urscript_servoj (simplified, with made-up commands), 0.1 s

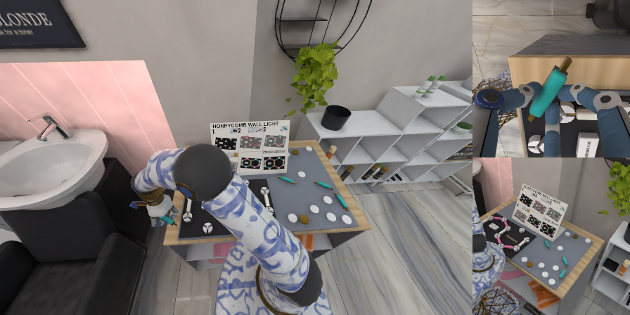R joints -55 36 3 98 1 46 87, 307 417 84, -4 3 -100, 86 -50 -5, 19, tips 0 -21 146, 13 9 145, -13 9 144. Torso joints 504. Base. Head -4 47. Camera 20 145 748, 68 -5 -73, -7 -100 0
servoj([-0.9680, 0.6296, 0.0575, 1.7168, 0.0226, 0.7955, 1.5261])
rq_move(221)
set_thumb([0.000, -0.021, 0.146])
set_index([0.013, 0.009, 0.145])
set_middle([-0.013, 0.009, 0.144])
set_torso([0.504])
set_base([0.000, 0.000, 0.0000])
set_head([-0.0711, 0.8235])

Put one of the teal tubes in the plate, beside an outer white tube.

servoj([-0.9696, 0.6318, 0.0572, 1.7137, 0.0220, 0.7969, 1.5278])
rq_move(247)
set_thumb([0.000, -0.015, 0.144])
set_index([0.010, 0.005, 0.143])
set_middle([-0.011, 0.006, 0.143])
set_base([0.000, -0.051, 0.0001])
set_head([-0.0733, 0.8228])
